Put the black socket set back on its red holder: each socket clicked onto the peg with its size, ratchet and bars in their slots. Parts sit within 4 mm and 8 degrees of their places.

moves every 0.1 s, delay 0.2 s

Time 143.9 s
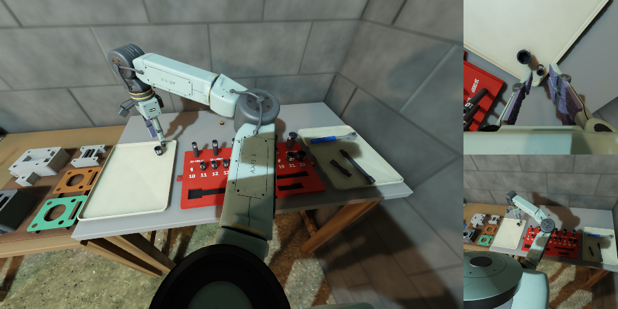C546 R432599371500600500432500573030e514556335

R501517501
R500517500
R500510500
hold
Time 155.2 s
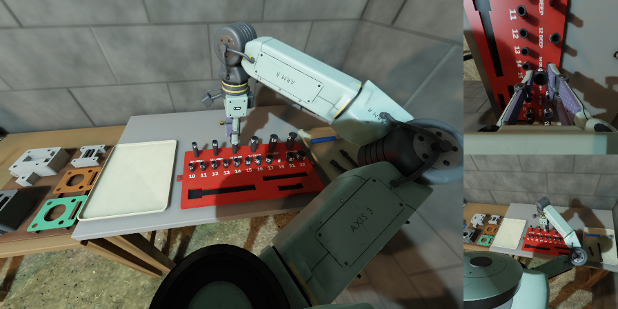C546 R508585352499600500486499599025e573548288

R561505494e514498460
R552516495e511501467
R536530496
R519535498
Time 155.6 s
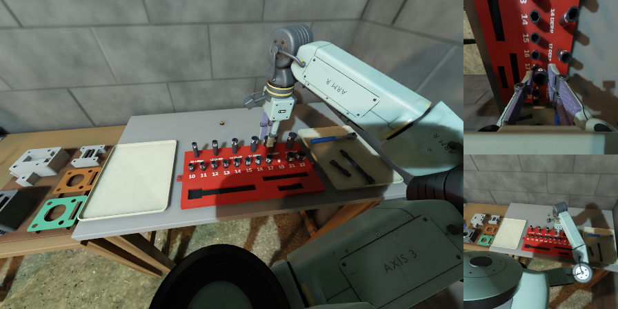C546 R532585349499600500486500599025e579548275

R506527500
R501515499
hold
R500501500
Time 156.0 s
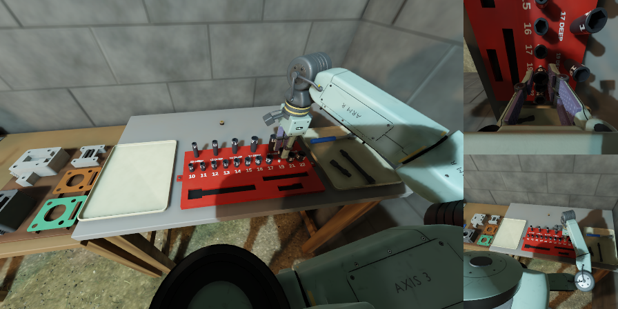C546 R542599348500600500486500599025e583555269

hold
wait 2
R499503500
R498507500
R499509500
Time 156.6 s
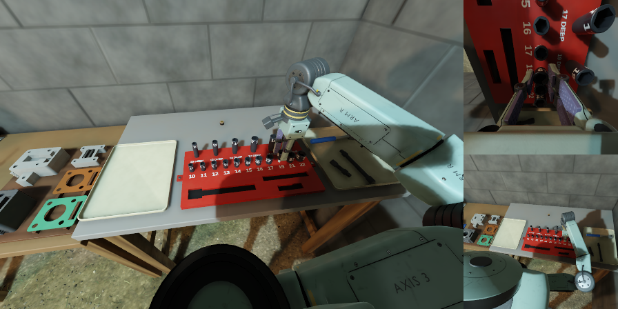C546 R542599348500600500486500599025e583555269

R500508500
R500509500
R500511500
hold
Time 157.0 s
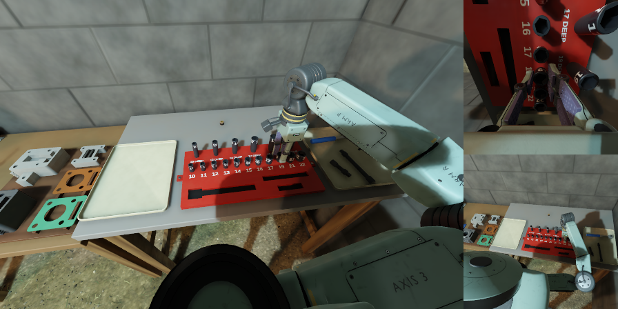C546 R542602348500600500486500599025e583557269

hold
R500502500
R500499500
hold
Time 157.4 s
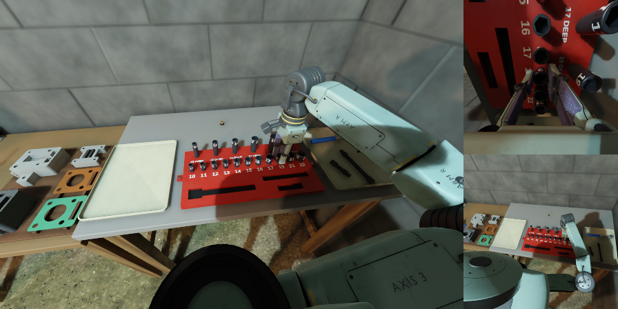C546 R542604348500600501486499599025e583557269

R499498500
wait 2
R500498500500500500514
R500499500500500500512
hold
R500500500
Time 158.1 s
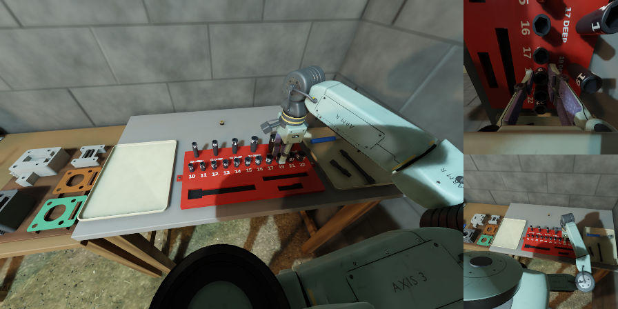C546 R542603348500600500486500599027e583557269

hold
hold
R500496500
R500489500
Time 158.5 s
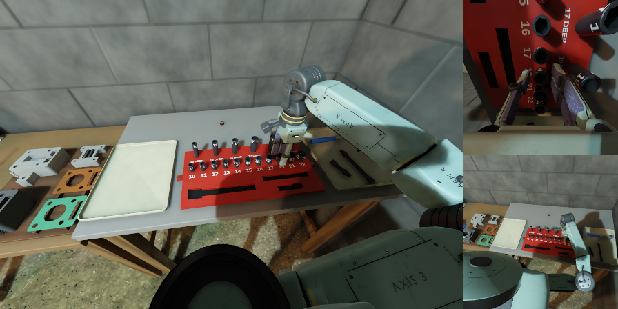C546 R542603348500600500486500599039e583557269

R503477502500502500500
R507464504500505500500
R515465508500516500500
R526476513500531500500
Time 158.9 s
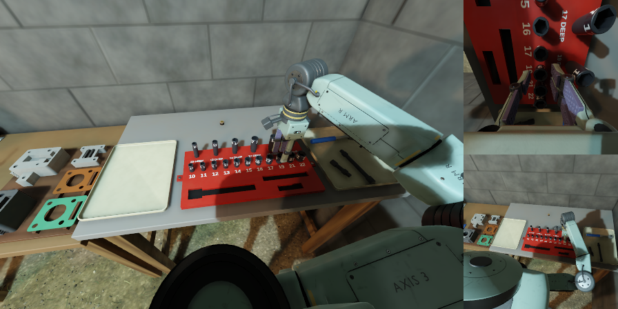C546 R543596349500600500488500599037e582552269

R532489517499542500500
R532499517500546500500
R529503516500547500500
R527504514500546499500
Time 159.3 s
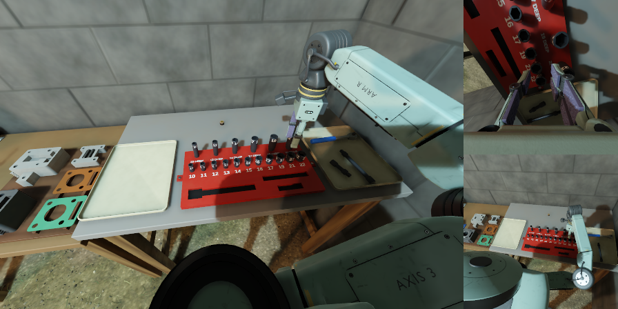C546 R554587354500600499535501594037e579546271

R525504513500546499500
R524504513501546499500
R524504513501546499500e498501509
R524504513501545499500e500507510
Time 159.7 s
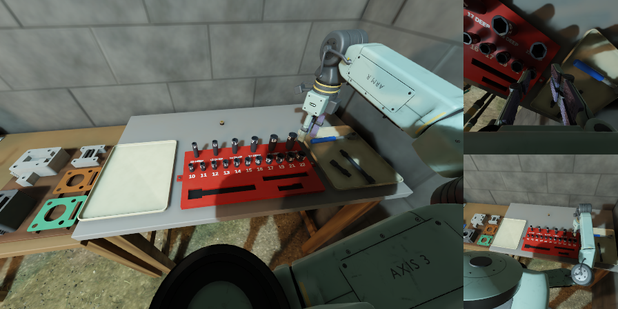C546 R564589360500600499582501558037e578544272

R523504512500545500500e498503510
R524504512500546500500e496499511
R525503513500546499500e495498512
R525504514500546499500
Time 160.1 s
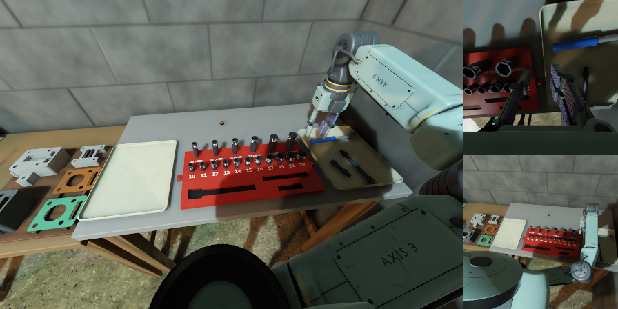C546 R575590366499600499599501485037e576544278

R526504514501546499500
R528504515501546499500
R530506516500544499500
R531511517500542499500
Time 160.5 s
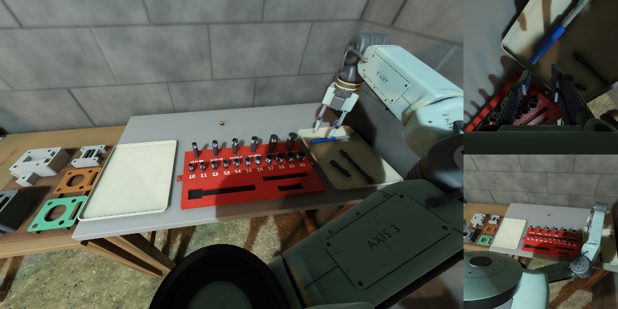C546 R585592371499600500573500431037e574544282

R526515514500533499500
R514517507500517499500
R505513502501505499500
R501507501
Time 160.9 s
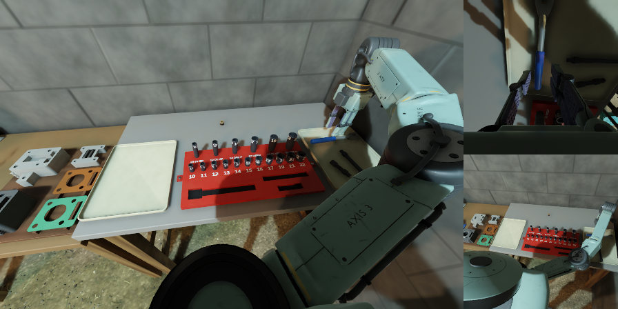C546 R598597378499600499520499402037e571549293

hold
R499500500500500500500
hold
hold
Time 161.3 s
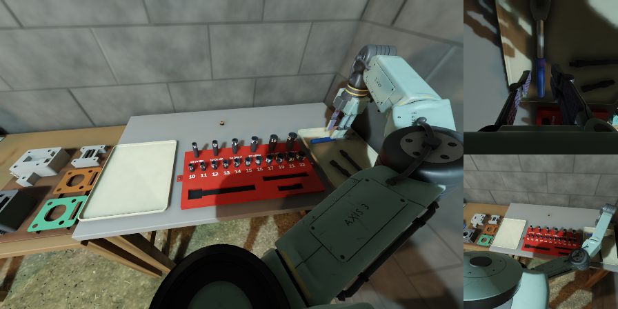C546 R598600378500600500518500402037e571550293

hold
R500504500500499500496
R499509500
R499515500500499500500
R499517500500499500500
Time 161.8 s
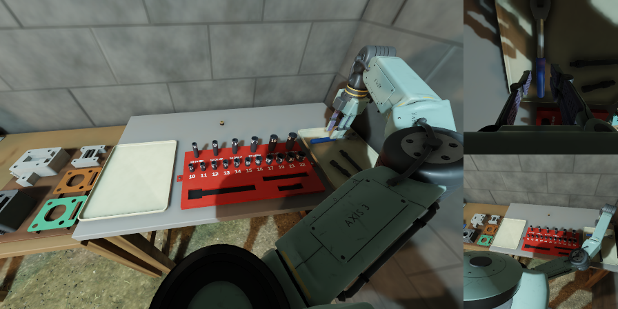C546 R598601378500600500518500402034e572550292

R500516500
R500511500
R500506500
hold
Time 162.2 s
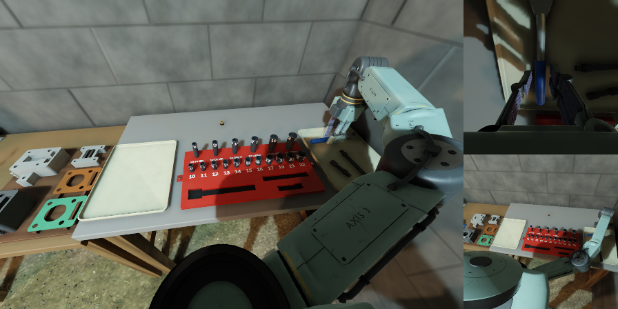C546 R598608378500600500519500402033e573553291

hold
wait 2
R500499500500500500467
hold
R500500500
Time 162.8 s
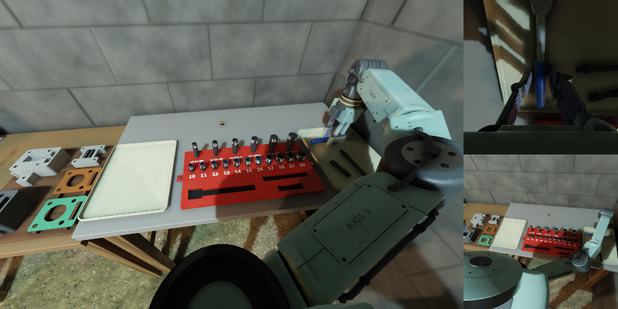C546 R598608378500600500519500402033e573553291

hold
hold
hold
hold
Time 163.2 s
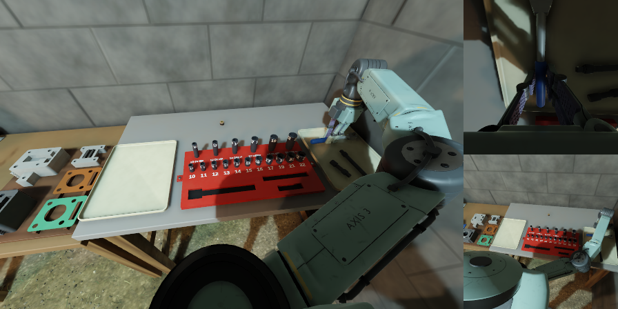C546 R598608378500600500519500402020e573553291

hold
R500496500
R500489500
R499474500
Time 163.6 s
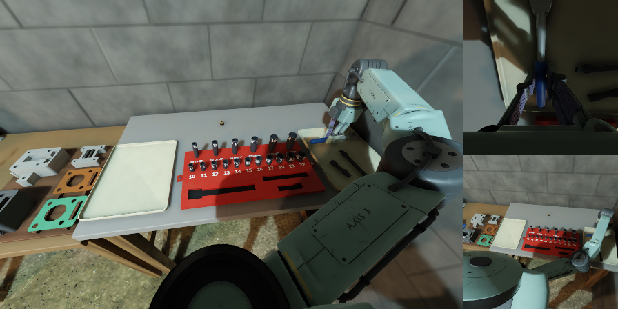C546 R598608378500600500519500402019e573553291

R497458498500499500500
R486453491500492500500
R469460481500479499500
R455476473500467500500e511487465
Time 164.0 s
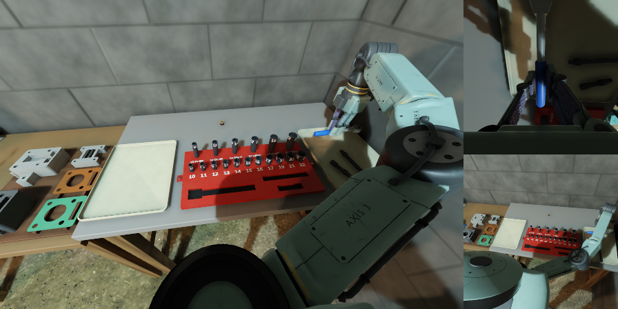C546 R595593376500600500524500403019e571546290

R447489469499459500500e515499464
R447497469499456501500
R448499470499454501500
R451499470499453501500
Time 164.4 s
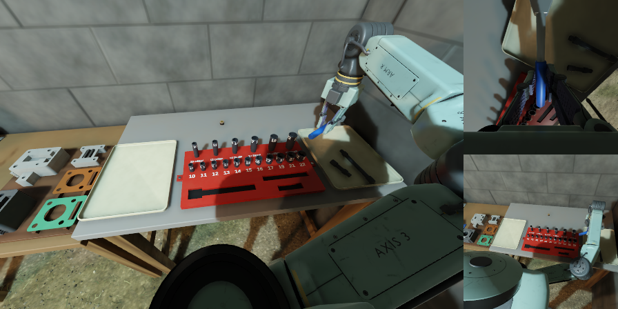C546 R577586366501600500566499425019e575542279

R454499472499453501500
R455500474499453501500
R455500474499452501500e504505490
R455500474499451501500e503504493
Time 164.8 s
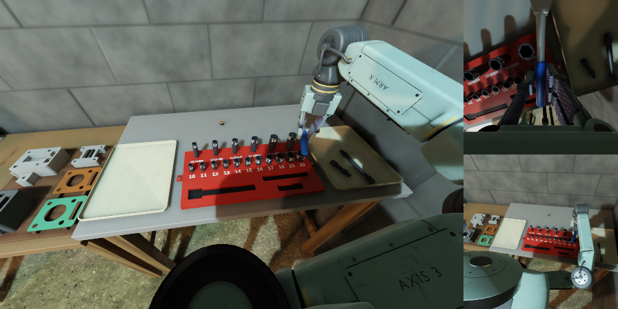C546 R557586354501600500599499484019e578543269

R456499474499452501500e504509498
R455499474499453501500
R453500473499453501500
R452500472500453501500e501507508
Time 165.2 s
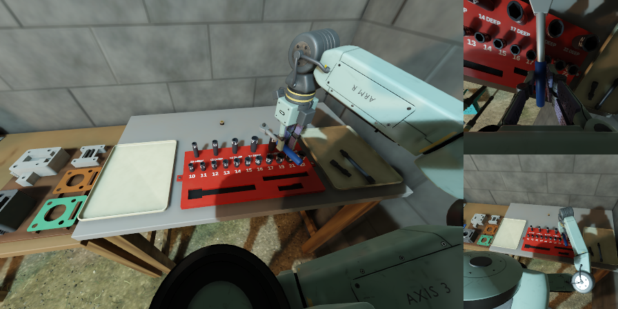C546 R538586342501600500585499553019e580545266

R448500470500452501500e499505513
R446502469499455501500e497506521
R444506468499457501500e493499523
R453518473499466501500e493494516
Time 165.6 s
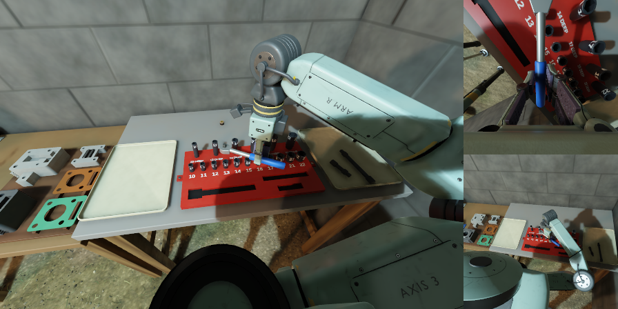C546 R517586330501600501532499595019e580549270

R470534482499478501500e498504512
R483539490499488502500
R493529497500495502500
R498517499
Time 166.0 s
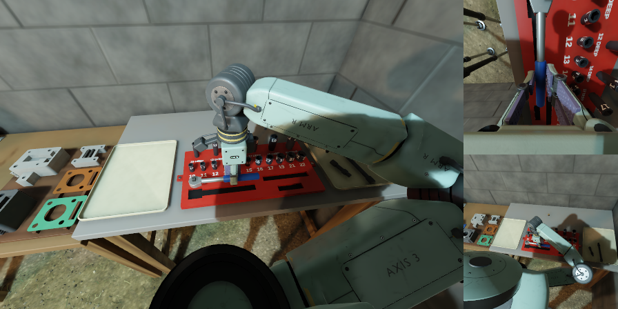C546 R500598320501600500488500599019e578550278

hold
hold
hold
hold
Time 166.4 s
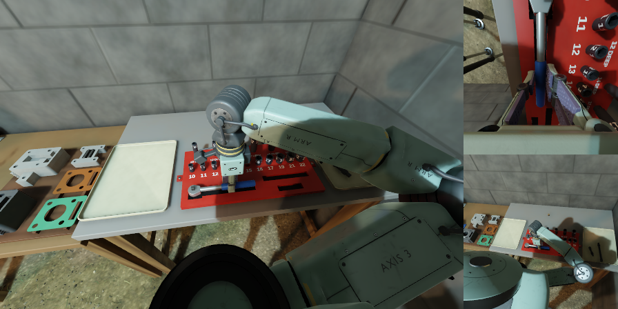C546 R499603320500600500486500599019e579553279

hold
R500503499
R499507499
R499507500
R500505501
R500505500
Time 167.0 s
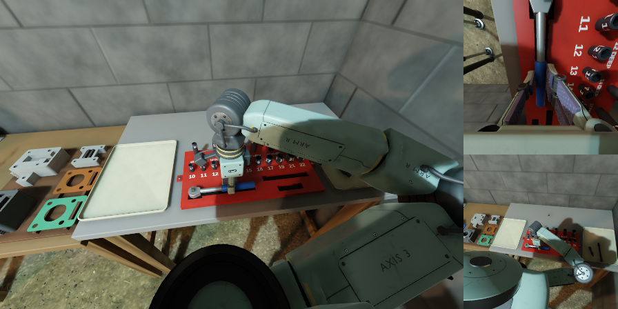C546 R499605320500600500486500599019e579554279

R500504500
R500502500
hold
R500501500500501500500
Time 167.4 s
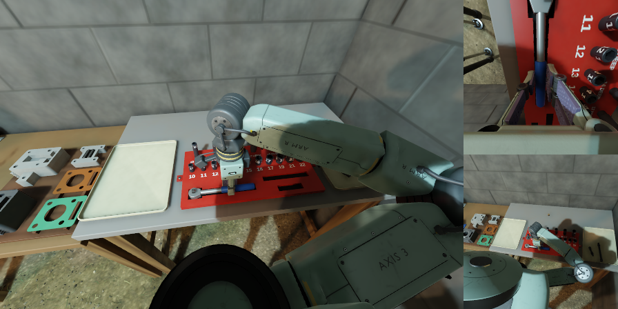C546 R499607320500600500486500599019e579555279

hold
hold
R500502500500500500514
R500502500500500500511
hold
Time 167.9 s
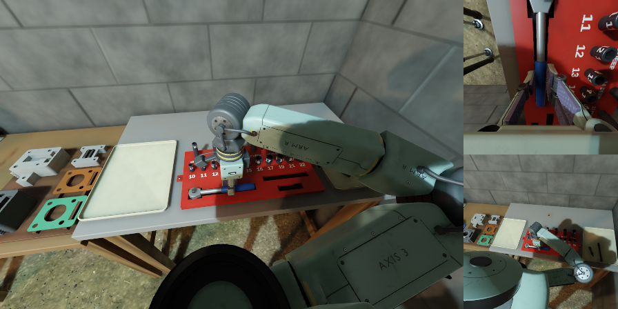C546 R499607320500600500487500599020e579555279

hold
R500501500
R500495500
R502487500
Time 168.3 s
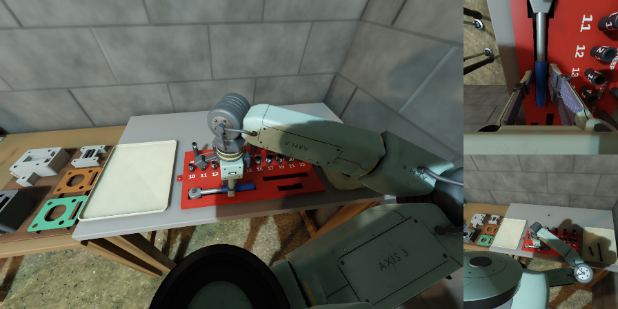C546 R499607320500600500487500599030e579555279

R511476502500502500500
R523471506500505500500
R539479510500511500500
R552491513499516500500
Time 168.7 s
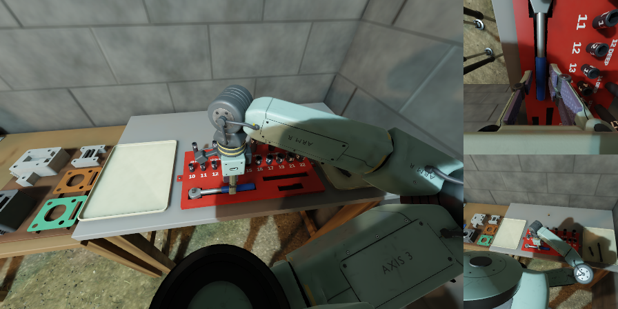C546 R501601320500600500488500599031e580553277

R560498514499520500500e507494455
R561500514500523499500e502485455
R561500514501526499500e501492464
R560501515500527499500e501498476
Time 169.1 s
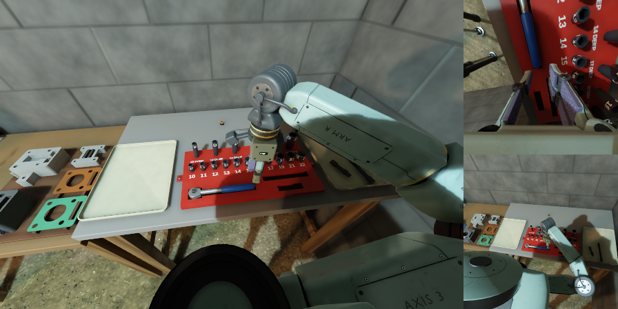C546 R521596325499600499509501600031e583553262

R560501515500527499500
R560500514500527499500
R560500514500527499500
R561501515500527499500
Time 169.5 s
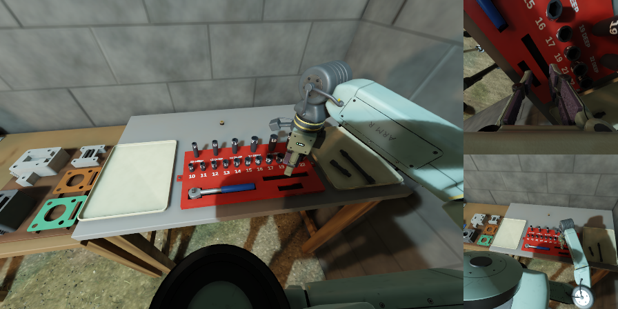C546 R547595331499600500547501589031e584551250

R560501515501524499500
R560501515501522499500
R556502514500518499500
R547504512500514498500
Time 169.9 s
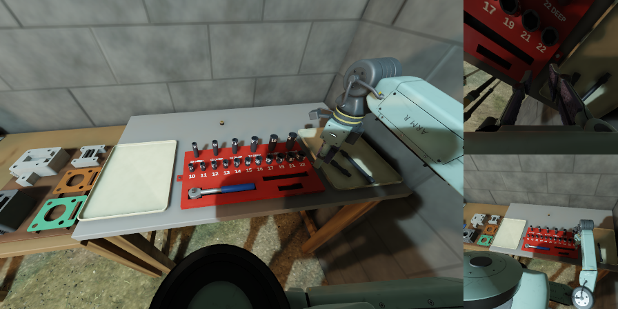C546 R572595337499600500576501565031e584551249

R530508508500508498500
R514512504
R504509501501501499500
hold
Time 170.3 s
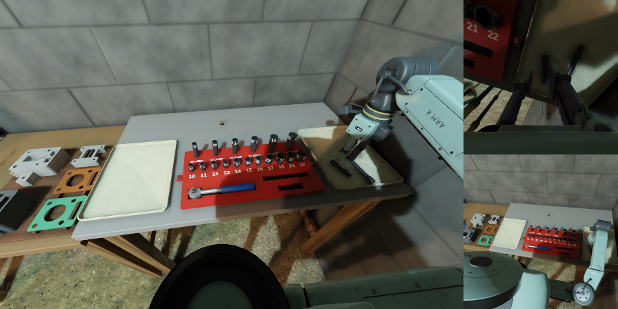C546 R592598342499600499588501548031e584552254

R500500500
hold
hold
R501504500
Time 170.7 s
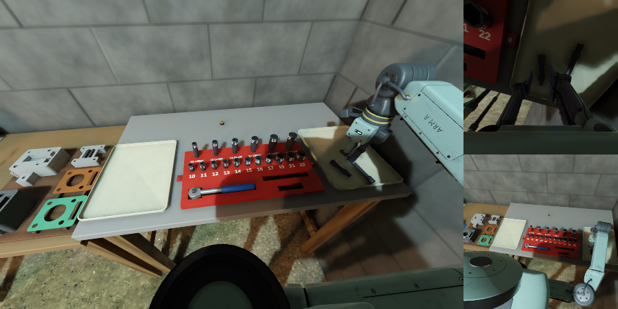C546 R592599342500600500588500547031e584553253

R501509499500501500500
R502515499
R502518499
R501516499
R500513499
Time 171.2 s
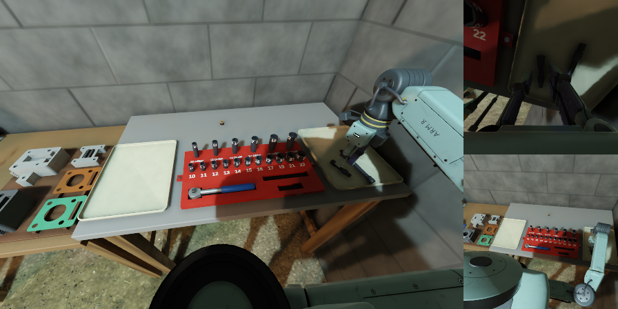C546 R593603342500600500589500546031e585555253

R499506500
hold
hold
hold
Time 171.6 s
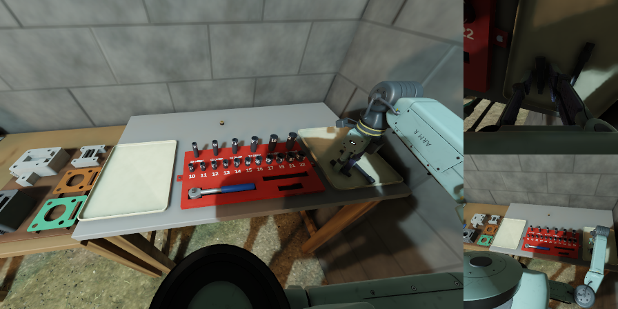C546 R593608342500600500589500546031e585557252

hold
R500500500500500500470
hold
hold
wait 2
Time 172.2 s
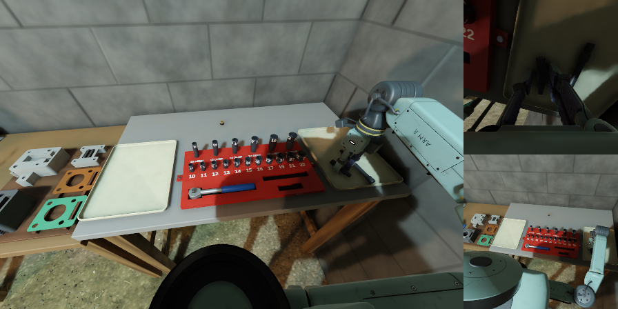C546 R593608342500600500589500546027e585557252

hold
hold
hold
R500497500
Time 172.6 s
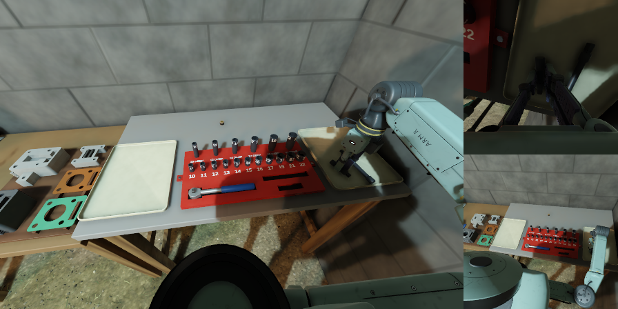C546 R593608342500600500589500546014e585557252

R500490500
R494482498500497500500
R483475493500492500500
R469478487500482500500
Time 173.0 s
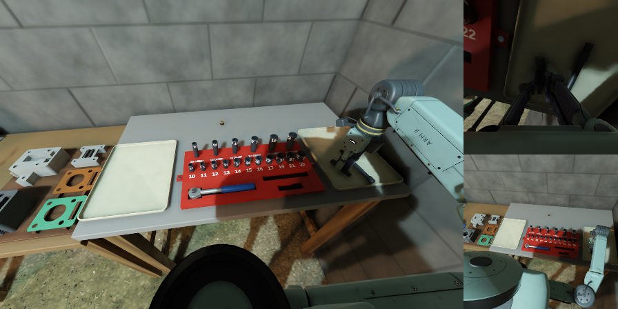C546 R593605342500600500588500547014e585555252

R455487482499470500500
R448496479499461500500
R448499479499457501500
R450499480499457501500
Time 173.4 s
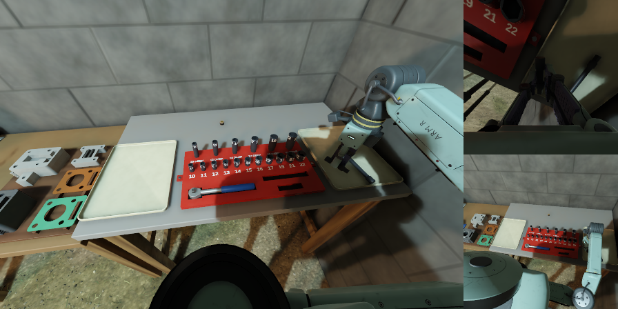C546 R581598337501600500574499567014e584553248

R449500480499457501500e499497491
R451502480499461501500e497491492
R455504481499468501500e499497497
R466508487500479501500
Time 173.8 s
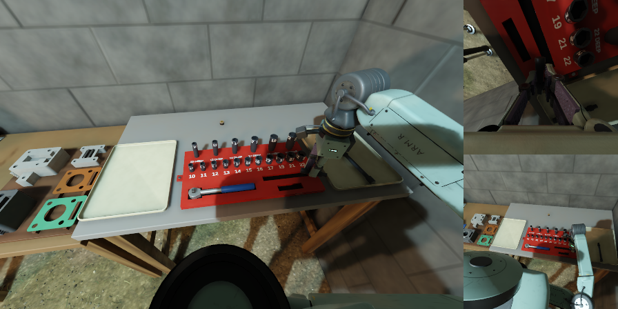C546 R559598328501600500520499598014e584554243

R483512494500490501500
R494511498
R499506500
hold
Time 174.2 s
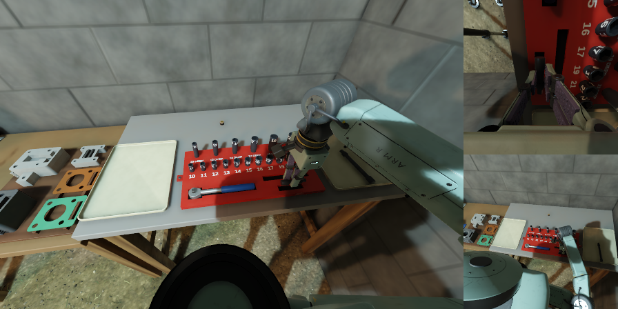C546 R545602322501600500486500599014e585555242

hold
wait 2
R500503500
R500506500
R500507500
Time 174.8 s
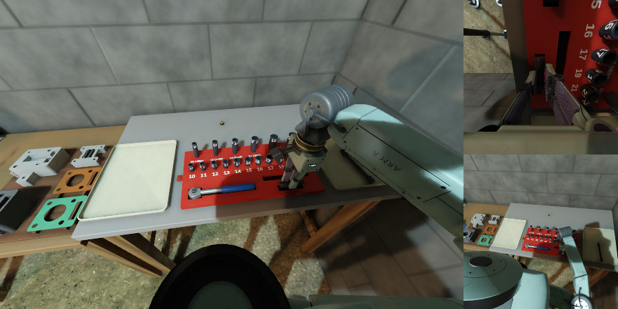C546 R545603322500600500487500599014e585555242

R500506500
R501504500
R501503500
R500503500
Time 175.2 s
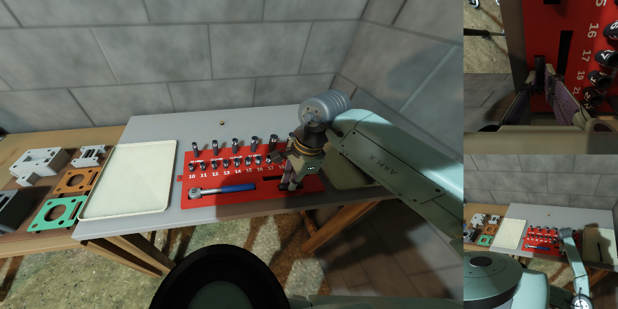C546 R545606322500600500487500599014e585557242

hold
hold
R500500500500500500514
R500500500500500500513
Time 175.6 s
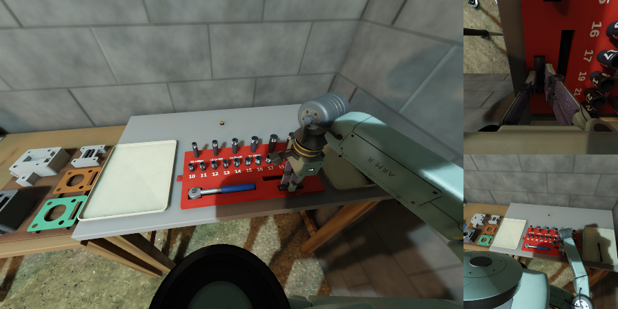C546 R545607322500600500487500599014e585557242

hold
hold
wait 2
R500501500
hold
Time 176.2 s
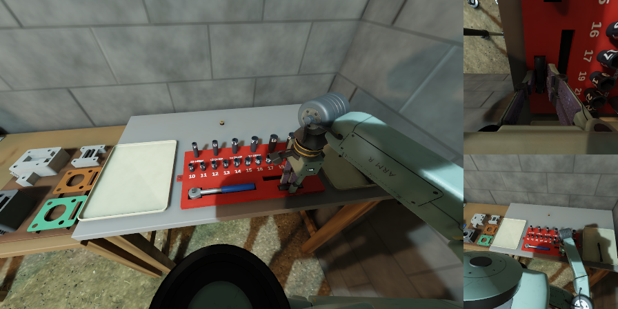C546 R545607322500600500487500599027e585557242

R500500500
R500494500
R502486500
R510476503500504500500
R521471508500509500500
